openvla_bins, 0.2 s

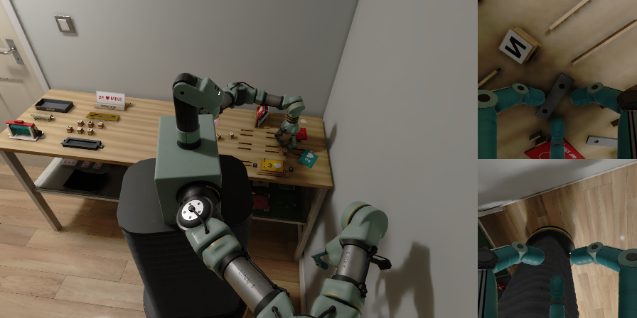R 260 307 797, -5 72 70, -79 39 -46, 36, tips 0 -26 133, 23 13 133, -23 13 133. L 251 -80 1523, -5 72 69, -98 -17 11, 36, tips 0 26 133, 22 -13 133, -23 -13 133. Base. Camera 990, 5 -72 -69

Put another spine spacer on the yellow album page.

128 128 128 128 128 128 66 128 128 128 128 128 128 128 128 128 128 130 130 128 128 128 64 128 128 128 128 128 128 128 128 128 128 128 128
